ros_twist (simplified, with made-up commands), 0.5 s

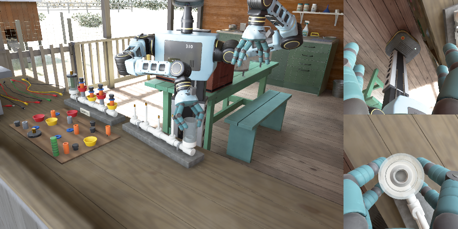R 542 161 1032, 45 34 -83, 61 -79 1, 35, tips 20 -24 130, 19 26 130, -19 28 131, -19 -27 130. L 349 341 1254, 0 0 -100, 64 -77 0, 112, tips 19 66 131, 19 -66 131, -19 -66 131, -19 66 131. Base. Camera 1413 355 1465, -88 -27 -40, -31 95 3

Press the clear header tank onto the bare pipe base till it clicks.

right_twist: {linear: {x: 0.000, y: -0.001, z: 0.003}, angular: {x: 0.00, y: 0.00, z: 0.00}}
right_gripper: {position: 0.042}
right_thumb: {thumb_x: 0.002, thumb_y: -0.065, thumb_z: 0.024}
right_index: {index_x: 0.000, index_y: 0.093, index_z: 0.044}
right_middle: {middle_x: 0.000, middle_y: 0.097, middle_z: 0.046}
right_ring: {ring_x: 0.000, ring_y: -0.094, ring_z: 0.046}
left_twist: {linear: {x: -0.001, y: -0.001, z: 0.001}, angular: {x: 0.00, y: 0.00, z: 0.00}}
left_gripper: {position: 0.112}
left_thumb: {thumb_x: 0.000, thumb_y: 0.000, thumb_z: 0.000}
left_index: {index_x: 0.000, index_y: 0.000, index_z: 0.000}
left_middle: {middle_x: 0.000, middle_y: 0.000, middle_z: 0.000}
left_ring: {ring_x: 0.000, ring_y: 0.000, ring_z: 0.000}
cmd_vel: {linear: {x: 0.000, y: 0.000}, angular: {z: 0.000}}
